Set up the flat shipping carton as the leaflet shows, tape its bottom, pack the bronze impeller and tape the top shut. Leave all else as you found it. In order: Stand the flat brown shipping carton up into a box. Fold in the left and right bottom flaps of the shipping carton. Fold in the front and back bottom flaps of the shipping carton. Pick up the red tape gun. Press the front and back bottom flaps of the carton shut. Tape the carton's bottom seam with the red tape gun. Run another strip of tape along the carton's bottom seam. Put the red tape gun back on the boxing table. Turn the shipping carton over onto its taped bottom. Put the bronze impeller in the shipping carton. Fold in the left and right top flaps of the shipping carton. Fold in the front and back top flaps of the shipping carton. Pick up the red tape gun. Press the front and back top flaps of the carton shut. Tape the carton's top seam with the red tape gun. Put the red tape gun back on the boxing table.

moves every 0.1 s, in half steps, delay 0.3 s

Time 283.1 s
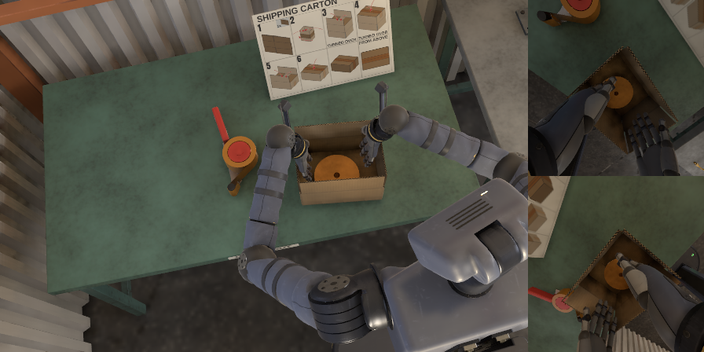C567 R514863420412547501546588512026t556604574i526641600m504650606r482645598l460623585e614832381 L507863413588546508547412494028t556396574i527359600m504347603r482355597l460377585e460831330

R503556500 L500554500
R502544501 L500544500
R500536500 L503534500
R496524499 L507522501
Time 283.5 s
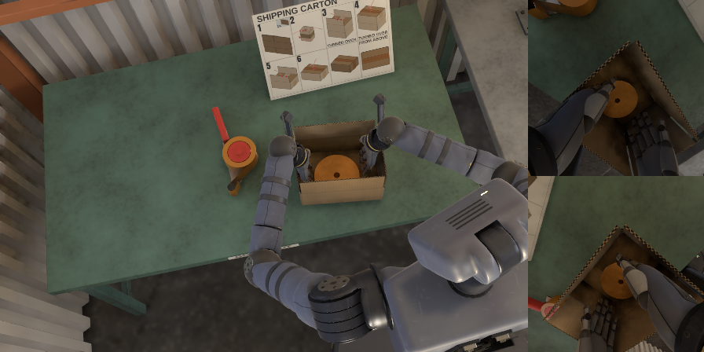C567 R514878420412547501546588512026t556604574i526641600m504650606r482645598l460623585e614835377 L506877413588546508547412494028t556396574i527359600m504347603r482355597l460377585e463834328

R491516498499500502500 L510514500500500500500
R486506499 L510506500500500497500
R487502500 L510502500
R490498500 L510500500i500498497
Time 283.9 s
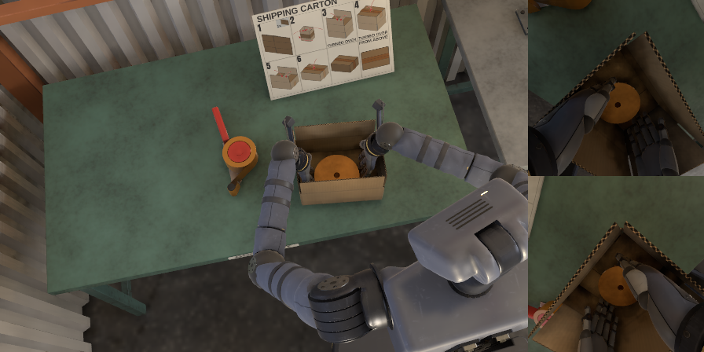C567 R514885420412547501546588512026t556604574i526641600m504650606r482645598l460623585e613837375 L508884413588546508547412494028t556396574i527359600m504347603r482355597l460377585e465836327

R493498499500500503500m500503496 Li500498497m501501500
Rm500503496 Li500498497
Rm500502496 Li500498496m501501501
Rm500502496 L506500499m501501502
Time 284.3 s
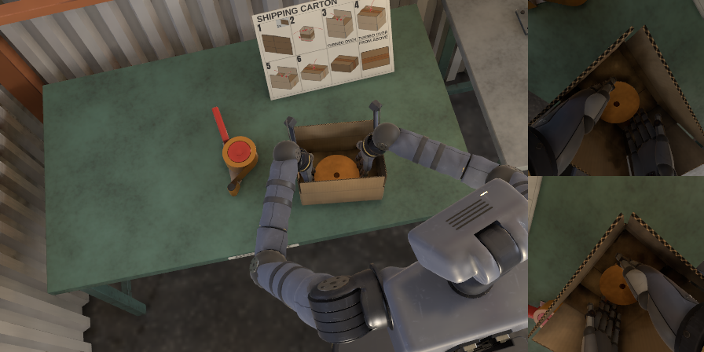C567 R512885420412547500546588511027t556604574i526641600m504652605r482646596l460623585e611837375 L509884413588546508547412494029t556396574i527358599m504345601r482355597l460377585e466837328

Rm500502495 Li499498496
Rr501498502 Li499499496
R496498499m500501497r501497503 L507500501m500502502
R494498498m500500501r501496504 Li500499496m500503503
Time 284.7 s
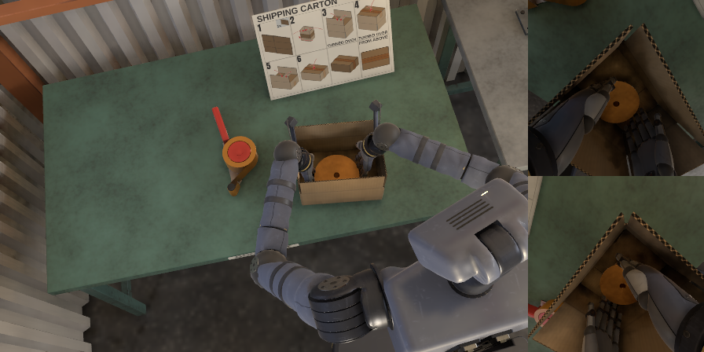C567 R512885420411546500546588511027t556604574i526641600m504652604r482647596l460623585e611837375 L509884413588546508547412494030t556396574i527357598m504345600r482355597l460377585e466837328

R494496498m500498504r501496505 L510496503i500500497m500503503
R494494498m500499502r501496505 L512494505503500497500i500501501m500504504
R498492496r500496505 L514494511i500502504m501504505
R505492494502500501500r500494507 L516494518504500498500i500500503m501504505
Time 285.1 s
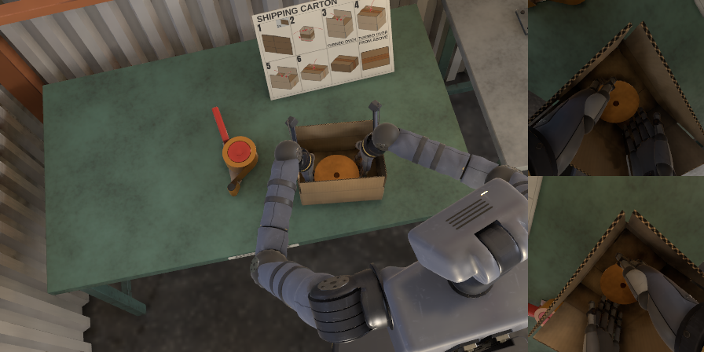C567 R511885420411546500546588511028t556604574i526641600m504654600r482647594l460623585e610837375 L509885413588546508547412495031t556396574i526356594m504345599r482355597l460377585e466837328

R509494492 L518494525505500497500i500501502
R512498492r501493508 L518496525505500497500i500502503m502506507r501503504
R512498492502500504500r501493508 L518498525505500497500i500500501
R511498493m500498502r502493508 L519498524505500497500m502507508
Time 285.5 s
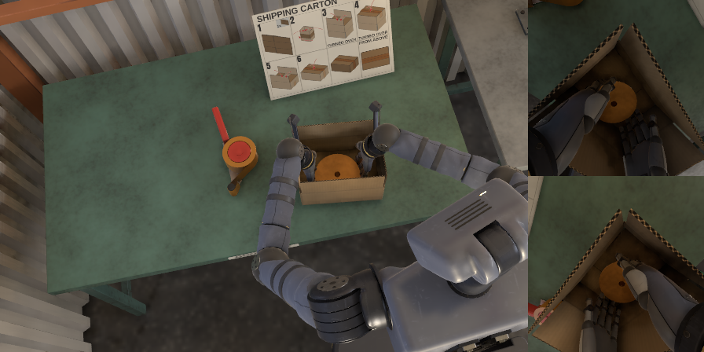C567 R512884419412547501546588512028t556604574i526641600m504654601r482647594l460623585e611837375 L511884416588546509547412493031t556396574i526356596m503343597r481353594l460377585e467837329

R507496495m500498503 L516496518505500497500r501505506
R504498498502500501500 L515496513m501507508r501507508
Ri500502496 Lm501507508
Ri500503496m500499501 Lm500507508r501507509
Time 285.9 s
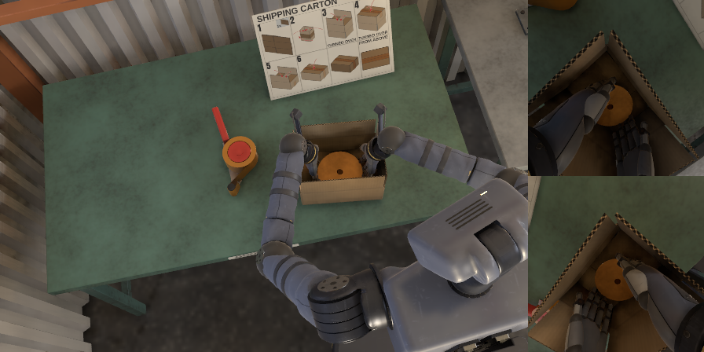C567 R515884417411546501546588513028t556604574i527641600m504654601r481644598l460623585e615838373 L513884421588546510547412491031t556396574i526356597m505345599r482351593l460377585e470836333

R497496500i500503495r503496504
Ri500503495 Lr501508509
Ri500503495m501498502 Lr500506507
R497492500502500504500i500503495m501497503r503496504 L512502502r500506507
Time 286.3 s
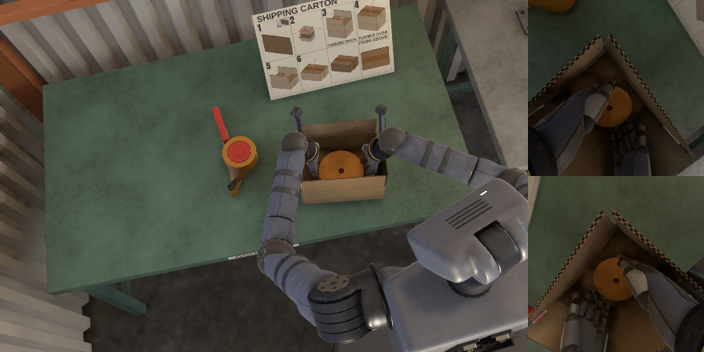C567 R515885417412547501547588513029t556604574i527642600m504655601r481644599l460623585e615838373 L513884422588547510548413490030t556396574i526356597m505346602r483352594l460377585e471836334

R498488499i500502494m501496504 L510506500502500491500r500506507
R498482499502500507500r503497504 L510512498502502488500m499505505r500506507
R500476497502498510500i500501498m500496505r503497504 L507516495501502486500
R501472498502498510500i500500501m500496505 L507516495500500484500r499506506
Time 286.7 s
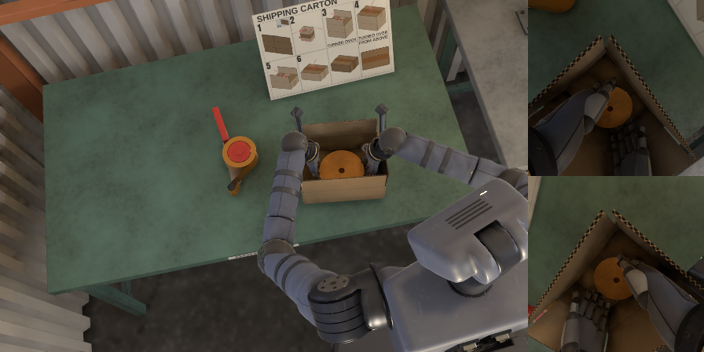C567 R516884417412547501546588513030t556604574i527643598m504655600r482644598l460623585e616838373 L513884422588547510547413490029t556396574i526356597m505347603r483353596l460377585e471836334

R504472501501498511500i500500502r499501498 L508514496500500484500m500503503r499506506
R507476501500498513500i500499502m500496505r498503496 L510510498500502484500r499506505
R509478502498500512500m500500499e522496502 L506504499501502486500r499504503
R504476501500500510500i500499501m500502498r499502498 L504500498502500488500m500501501r500503502
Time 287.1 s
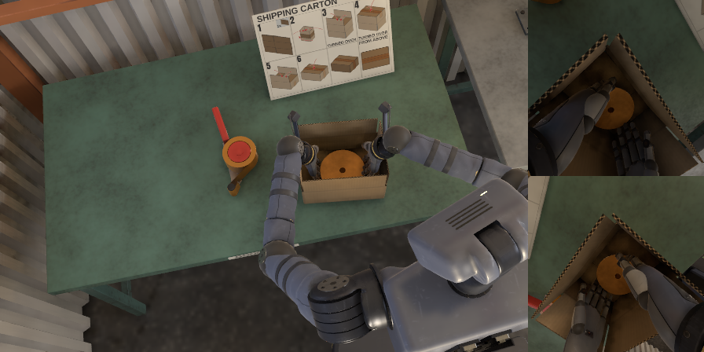C567 R516879417409542501542590515029t556604574i527644595m504653602r485641602l460623585e618838373 L513887421591540510541409489028t556396574i526356597m504349605r483357600l460377585e471837333

R499474502500498510500 L504498498502500491500r500503502
R494474498500498510500 L503498497501500493500m500500501r500502501
R493474499501498508500 L501500496501500493500m500499500r500501501
R493482499499498507500 L501500496501500493500m500499499r500499500
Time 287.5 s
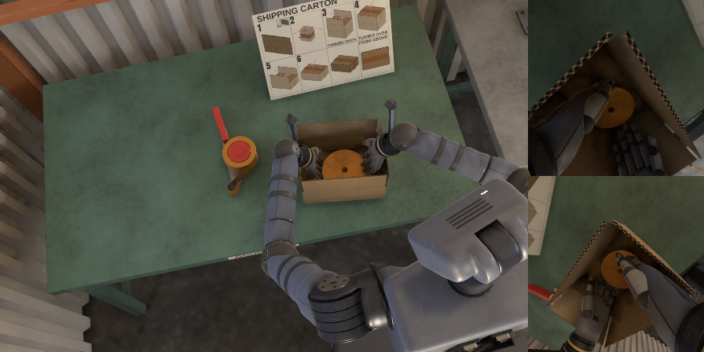C567 R517874417406535500535593515029t556604574i527644597m505653602r483645598l460623585e622838373 L514888421594533509534407488028t556396574i526356597m504350605r482360602l460377585e473837333

R496488502
R497494500 Lr501499500
Lr500496497
Lr500496496
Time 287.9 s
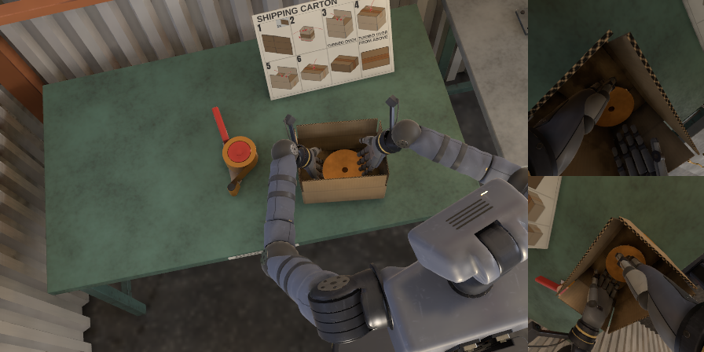C567 R515869417405530499529594515029t556604574i527643597m505654602r483645598l460623585e622838373 L513887421595531508531406488029t556396574i526356597m504347603r482360602l460377585e473837333

Lm500499498
R503500500 Lr500499498
R507502501500502497500 L498494496500500497500m500499497r500499499
R514504501501502493500 L491486495500500500500m499499497
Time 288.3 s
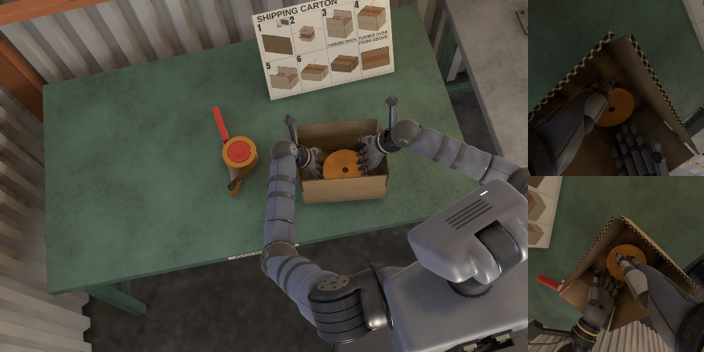C567 R515868417404530499529595515029t556604574i527643597m505654602r483645598l460623585e622838373 L513888421595531508531406488029t556396574i526356597m505348604r482356599l460377585e473837333

R519506502500502490500 L489470494500498503500m499498496
R520510501502502488500 L492458491501498506500m500498496e472492487
R517514501500500490500 L502456488501498506500m500498495
R513514500501500493500 L512460489499500504500m500497494
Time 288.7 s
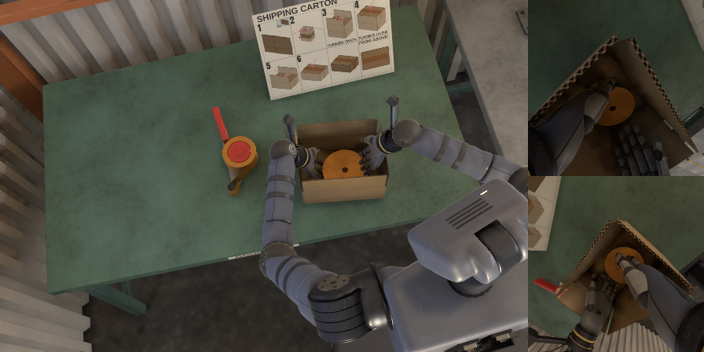C567 R517869417406533500532593515029t556604574i527643597m504654602r483645598l460623585e623838373 L512886420595531508532406488029t556396574i526356597m504348604r482355597l460377585e472837332

R507514501501500496500 L522476489m500497494
R503516500501500496500 L525490492m500499499
R500516500 L517506496500500500500m500502504
R500514500 L504514498m500502504
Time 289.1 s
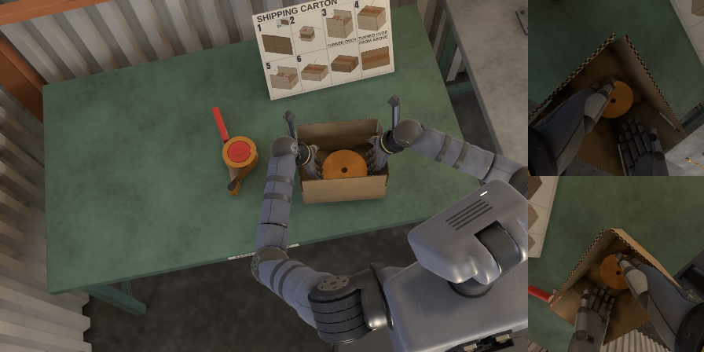C567 R520872417408539501538591515029t556604574i527643597m504654602r483645598l460623585e624837374 L513877418593535509536407489030t556396574i526356597m504346600r482355597l460377585e467836330

R498512499 L496518499
R498510499499500502500 L491518498500500503500m500501501
R494506501499500504500 L491522498
R493504502499500507500 L490522500499500502500
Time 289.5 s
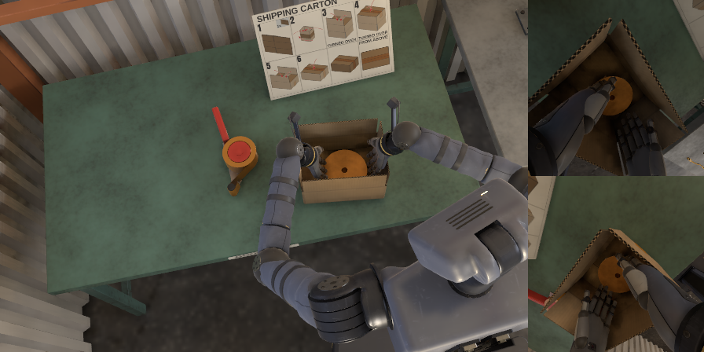C567 R520875418408540501540590515029t556604574i527643597m505654602r483645598l460623585e623838373 L515878417593536509537408489030t556396574i526356597m504346601r482355598l460377585e468837329

R492502501499500507500 L492520501499500502500
R490500500499500507500 L494518501
R486498499499498507500 L496512499
R483498496499498507500
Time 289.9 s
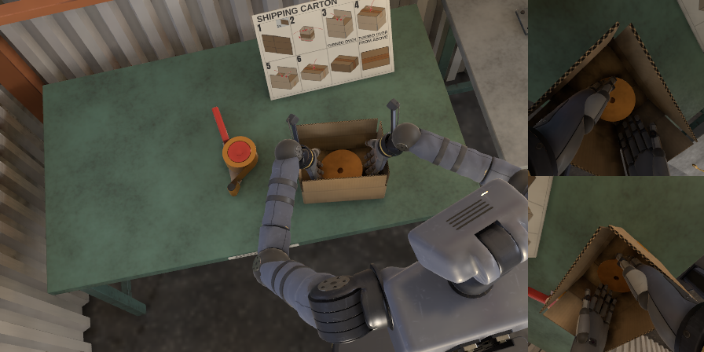C567 R519877417407537500537592515029t556604574i527643597m504654602r483645598l460623585e623838372 L513882417592538509539409489030t556396574i526356597m504347602r482355598l460377585e468837329

R484498497501500506500
R488500498500500503500
R494500501
hold
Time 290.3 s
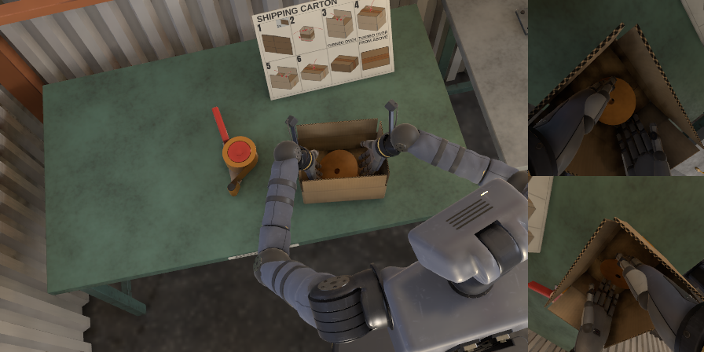C567 R516876417405532499532594515029t556604574i527643597m504654602r483645598l460623585e621839372 L512884417592538509539409489030t556396574i526356597m504347602r482355598l460377585e468837329

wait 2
R496496499500500503500
R493492499 L498502499
R490488497499500504500m500500499
R485482496501498506500e498496506 L496502499
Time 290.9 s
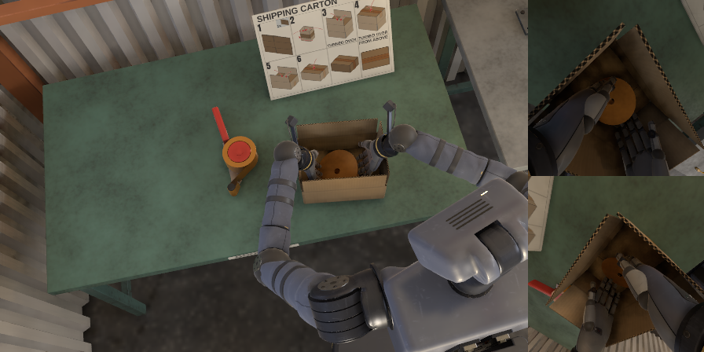C567 R515876417405531500531594515029t556604574i527643597m504654602r483645598l460623585e620839371 L512884417592538509539409489029t556396574i526356597m504347602r482355598l460377585e468837329

R483478496499498507500m500499501 L497504497502500501500
R481476498499500507500i500499502r500498502 L498504499
R481476498500500510500r500498503 L498506499499498502500
R481476498500498510500m500497503r500497503 L500506500
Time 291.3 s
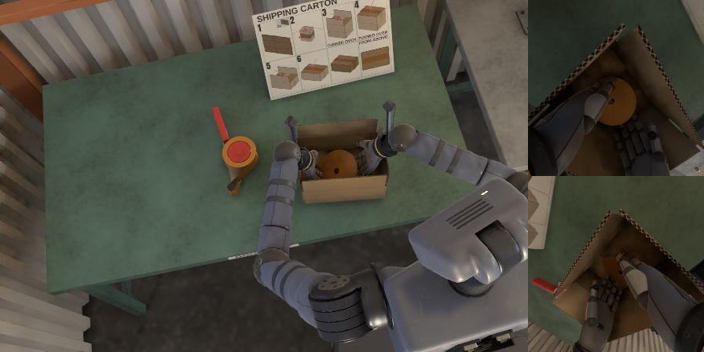C567 R513874417404529499529595515030t556604574i527644595m505655600r482646596l460623585e620839372 L512885417592539509539409489029t556396574i526356597m505347602r482355598l460377585e468837329

R483476499498498512500i500498502m500497504r500496504 L500508500500500500500m499500500
R483476499498498512500i500498503r500496504 L500510500
R483478499498498512500m500498503 L503512500
R484478500500498513500i500499500r500497504 L506512499m499500501
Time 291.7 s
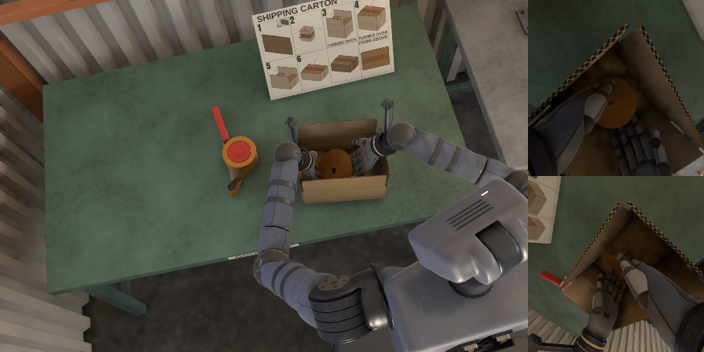C567 R510869416403525499524596515031t556604574i527645596m505655600r482647595l460623585e619839372 L512885416591540510541409489030t556396574i526356597m505347602r482355598l460377585e468837328

R489482501500500510500i500498502 L506510499500500497500m499501502
R494490501499500507500i500500499 L506508499m499503504
R497494500i500501499m500499500 Lm499504505
Lm499505506
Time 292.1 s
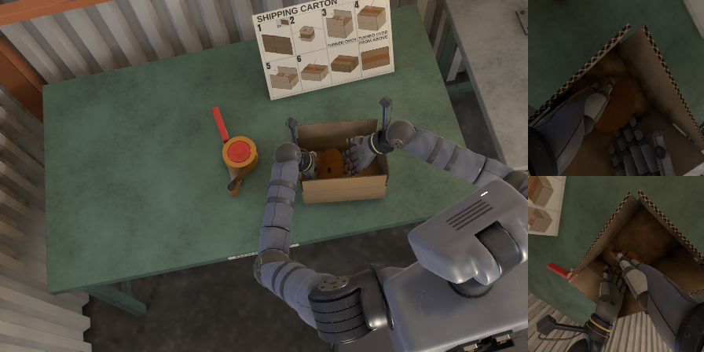C567 R507864416402517497516598515029t556604574i527643598m504653603r482645597l460623585e618839372 L511887416590541510542410489031t556396574i526356597m505344599r482355598l460377585e468837328

Ri500501499r501499501
Rm500499501
Lm499506507
R500498500 L506502499499502492500
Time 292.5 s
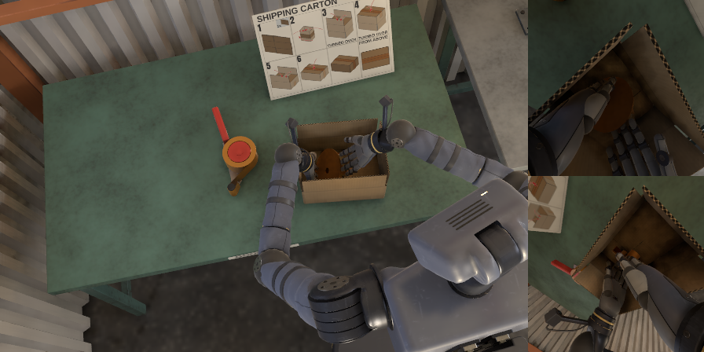C567 R506863416401514497514598514028t556604574i527643597m504652603r482644599l460623585e618839372 L511888416590542510543410489031t556396574i526356597m504343598r482355597l460377585e468838328

R500496500500500503500 L506502499500502487500
R500494500 L505502497501502483500m499506507
R501494498499500504500 L505502497501502477500m500507508
R501494498499500504500m500499501r500499501 L505502497500504474500m500508509
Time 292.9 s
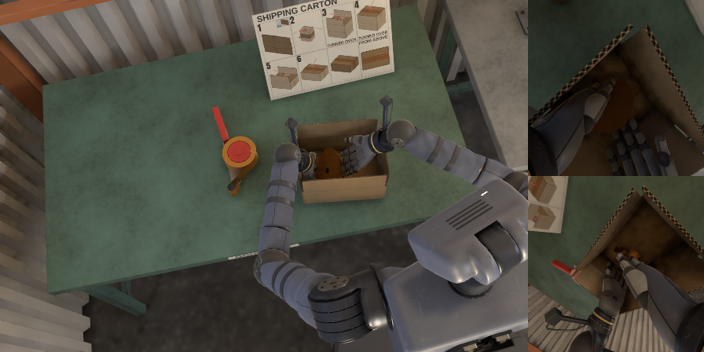C567 R506863416401514497514598514029t556604574i527643597m504652603r482644598l460623585e618839372 L510888416591541510542410489031t556396574i526356597m504344599r482355598l460377585e468837329

R503496500499500504500r500500499 L508502496500504474500
R503496500501498506500r500501499 L508502496500502474500
R503496500501498506500m500499502 L507500498502502473500m498508509
R500494500 L507500498503504474500m498509509
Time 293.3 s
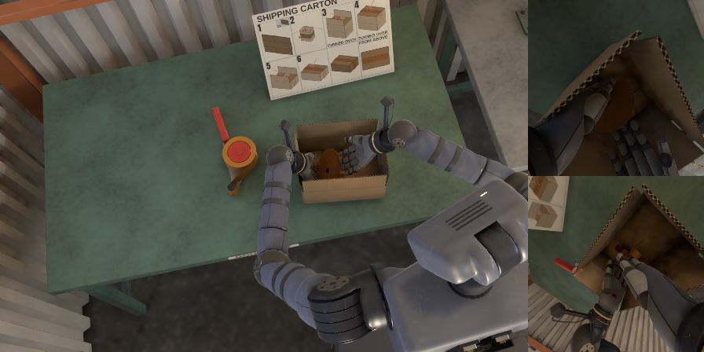C567 R506861416401512497511598514029t556604574i527643597m504652602r483643599l460623585e619840371 L509887416595532508532406488031t556396574i526356597m505344599r482355597l460377585e468838328

R500494500501500506500m500499502 L510502498502504473500m497509510
R499494502499500507500r500499501 L513504497500504472500m498510510
R502494501498498509500 L513506497500504472500m498510511
R500494503500498510500m501497504 L513506497502504473500m498511512
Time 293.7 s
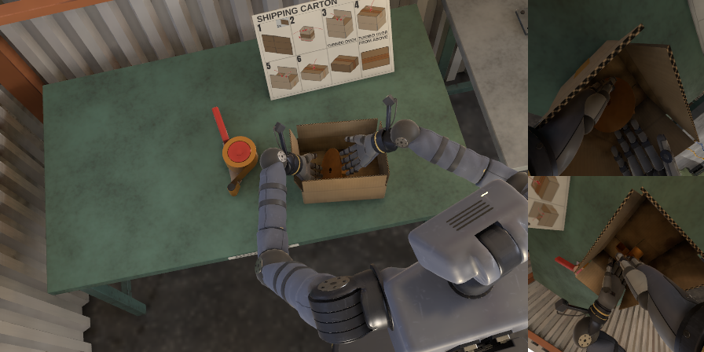C567 R507860415401510496509599514030t556604574i527643597m504655600r482645597l460623585e620840371 L509886416598521507521403486031t556396574i526356597m505344599r482355597l460377585e469838329

L511508499500504474500
Lm498511511
Rm501496505 L514510499502504478500
Rm501495506r500499501
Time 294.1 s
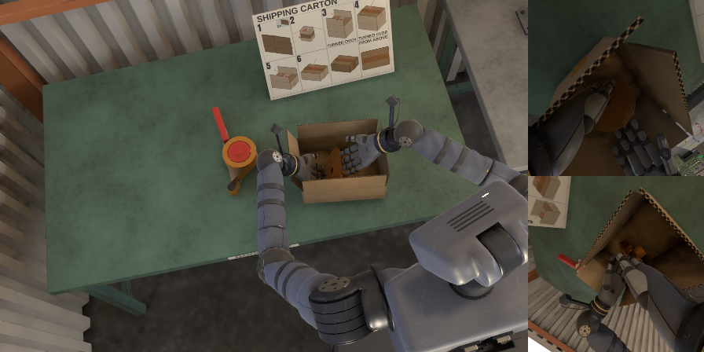C567 R508859415400505495505599514031t556604574i527643597m504657598r482645597l460623585e621840370 L509885416599513507514402487030t556396574i526356597m505345600r482355597l460377585e470838330

Rm502495506 Lm498510510
hold
R497500503m502495506
Rm501495506r500501500
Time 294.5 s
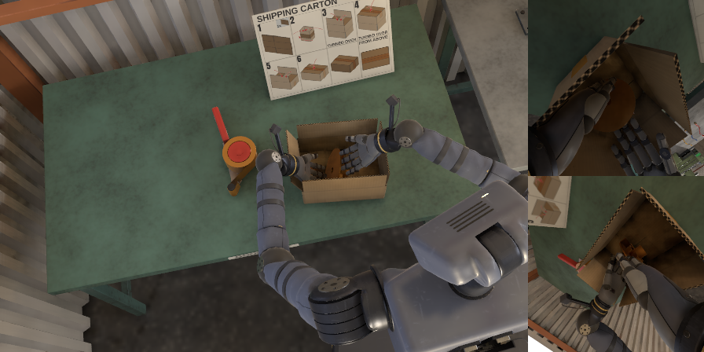C567 R508859415400505495505599514030t556604574i527643597m504656599r482645598l460623585e621840370 L509885416599512507513402487029t556396574i526356597m504347602r482355597l460377585e470838330

R495500503m501494507
R490498502499500504500 L514508496501504480500
R486498501 L517506496
R478496498501500506500r500501499 L517502496501504483500m498509509
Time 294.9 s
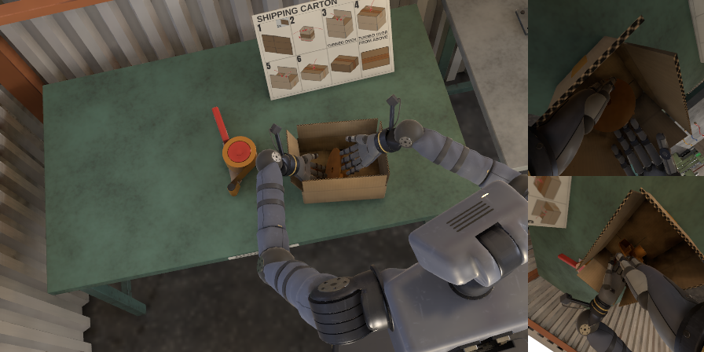C567 R508859415400505495504599514030t556604574i527643597m505656600r482645598l460623585e622840370 L509885416599512507513402487029t556396574i526356597m504347603r482355597l460377585e470838330

R473496496501500506500m501494507r500501498 L517500496m498509509
R468496497499498507500
R469498500m501494506
R473500501501500506500r501503496e482498503
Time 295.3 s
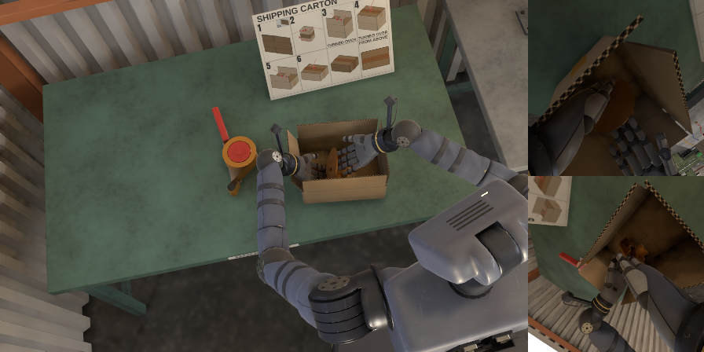C567 R506858415400504496503599514030t556604574i527643597m504655601r482644599l460623585e620840370 L509884415599513506513402487030t556396574i526356597m505346601r482355597l460377585e470838330

R476504501m501494505r501504495 L510504498
R479504501502500504500m500501499r500501498 Lm500506506
R477504499502500504500m499505495r500500501 Lm501501501
R482504500500500503500 Lm501500500
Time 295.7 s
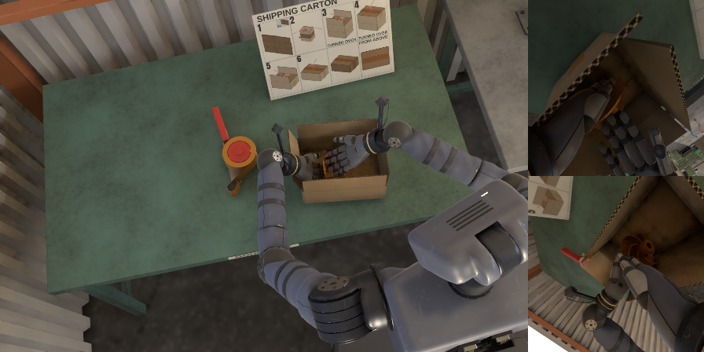C567 R500857414400501495500599513027t556604574i527643597m505649607r482645597l460623585e615840371 L511883415599511505511402487026t556396574i526356597m503353609r482355597l460377585e470838330

R489504501 Lt499500501m501498498
R496502502r500499501 Lm501498498
Rm500501499r500500499 L505508497502500488500m500494494
Rr500500499 Lm500494494
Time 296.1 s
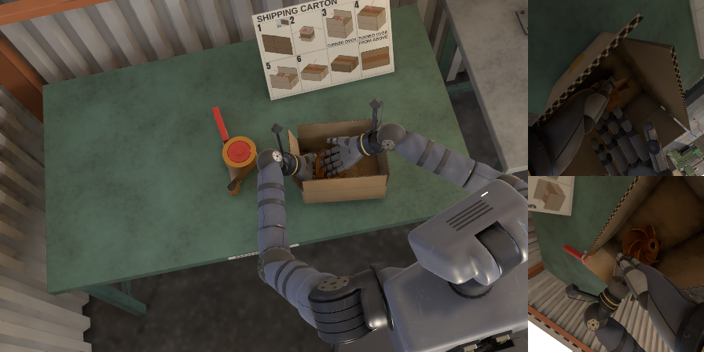C567 R496858414400499495498599514029t556604574i527643597m504652603r482646597l460623585e612840370 L510883415599510505511401487026t556396574i526356597m504354609r482355597l460377585e470838330

Rr500500499 Lt499500501
hold
Rr500500501
R499502502 Lt498500501
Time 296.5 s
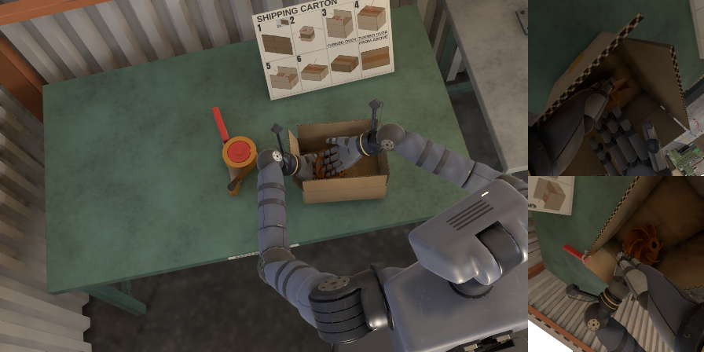C567 R495858414400499495498599514029t556604574i527643597m504654602r483645597l460623585e611840370 L511883415599510505511401487029t556396574i526356597m504347603r482355597l460377585e470838330

hold
Lt499500501
Lt499500501
hold
Lt499500500
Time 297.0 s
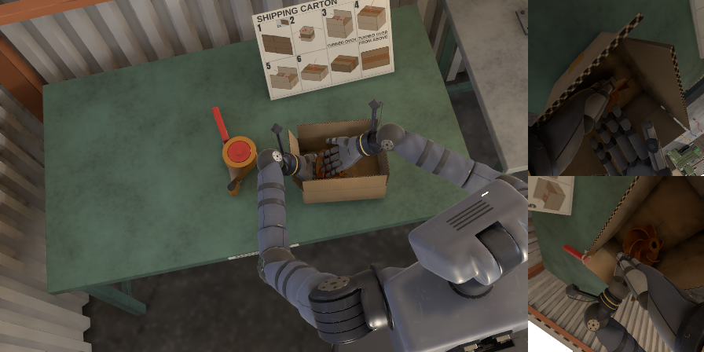C567 R495858414400499495498599514029t556604574i527643597m504654602r483645598l460623585e611840370 L511883415599510505511401487030t555396575i526356597m504347602r482355597l460377585e470838330

R500498503 L503506497t501500500
R505496504500500497500 L501504498t499500500
R510490503499500494500 L497498500
R516484503501502493500 L492492501
R519480502502502491500 L489486501t499500500
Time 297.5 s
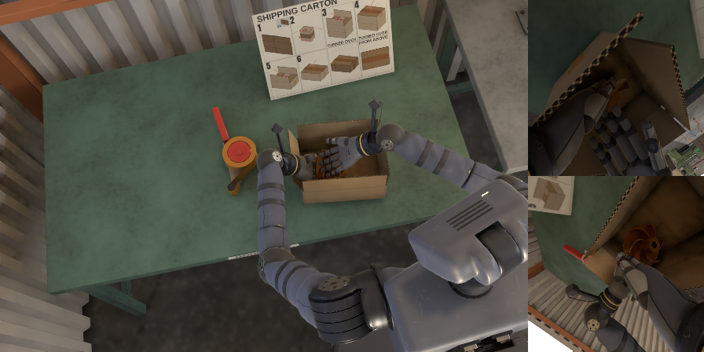C567 R495858414400499495498599514029t556604574i527643597m504654602r483645598l460623585e611840370 L511883415599510505511401487030t556396575i526356597m504347602r482355597l460377585e470838330

R520480501500502490500 L487482503t498499500
R517480501500500490500 L487480503
R517478501502500488500 L485480503l500501502
R517478504500502487500 L485478503t501501500
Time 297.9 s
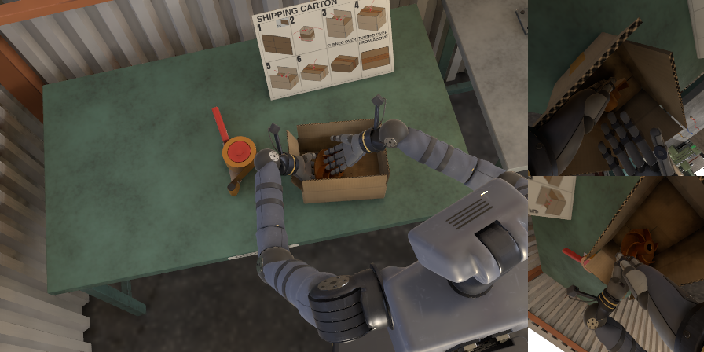C567 R499855415400504496503599514029t556604574i527643597m504654602r483645598l460623585e614839372 L509882415600507505508401487030t555396574i526356597m504347602r482355597l460377584e470838330

R517478504500502487500 L483478504
R517480504501502486500 L483480504t502501500l499501501
R517480504501502486500 L483480504
R516480503500502487500 L485480503500500500500i501501500
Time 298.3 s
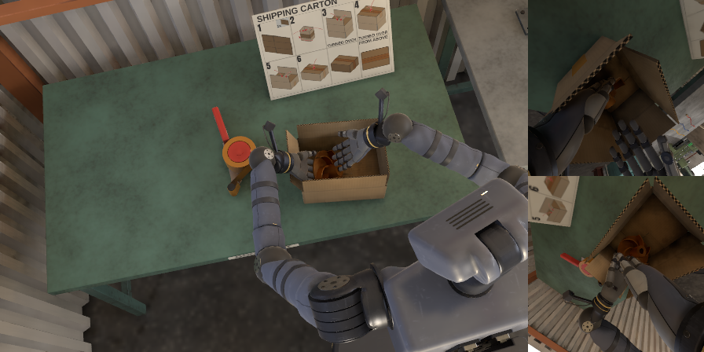C567 R503851415401513497512598514029t556604574i527643597m504654602r483645598l460623585e615837375 L506878416600506506507401486029t553395574i526356597m504347602r482355597l460376584e468837330

R515482504500502487500 L482480503500500503500
R515484504500500487500 L482482503i501501500l501500500
R515486504502500488500e505480519 L482484503499500504500i500501501l501501501
R515486504502502488500 L483486504499500507500i501500500m500499498
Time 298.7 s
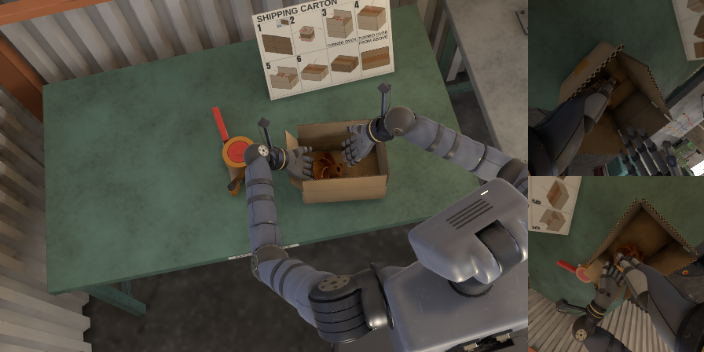C567 R507847416403523499522596514029t556604574i527643597m504654602r483645598l460623585e616834379 L503874417600506506507401486030t555396574i526356596m504347602r482355597l459376584e466835331

R513488503502502488500 L486488504500500510500l501502502
R510492500500500490500 L489492504500498513500i500500501m500500499l500501501
R507494501500500490500 L493498505499498517500i499501502m500501501
R504496501501502493500 L499500504498498519500r501503503l500499499
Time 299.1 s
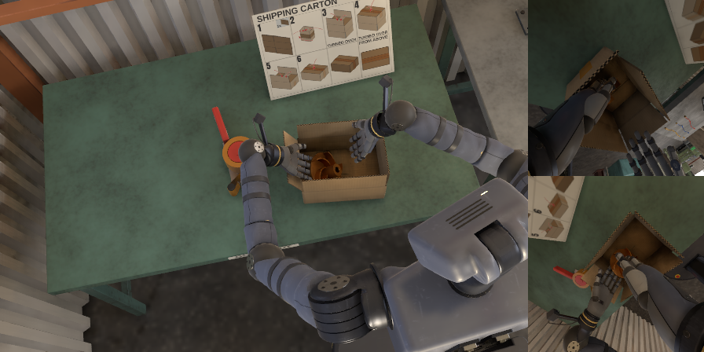C567 R510844418405531500531594515029t556604574i527643597m504654602r483645598l460623585e616830382 L500870418599510506511401487030t555396574i527355595m504346602r482354597l460377585e464833331

R503498500499502494500 L499498504499498517500m500501502
R503498500500500497500 L500494503500498516500r501503504
R500498500 L500492500500498513500m501500500r501503503
L500488500500498510500
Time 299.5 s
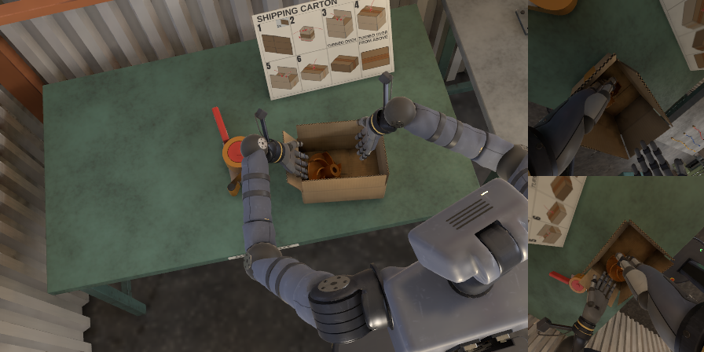C567 R512843418407538501538591515029t556604574i527643597m504654602r483645598l460623585e616828384 L499870419597521507522403488030t555396574i527356596m504347602r482353595l460378586e463832331

L503484500499500507500r500503503
L503484500499500504500m499500500r499499499
L503484500499500504500e490490502
L501486498r500498499
